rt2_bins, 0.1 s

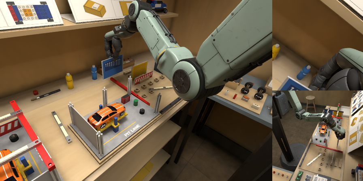R 402 -557 988, 5 -5 -100, 69 -72 7, 0, tips 19 46 148, 31 62 150, 8 64 149, -13 51 67. Base. Camera 326 148 1292, -6 -82 -57, -100 2 8

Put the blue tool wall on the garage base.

0 136 144 133 128 128 128 255 128 128 128 128 128 128 128 128 128 128 128 128 128 128 128
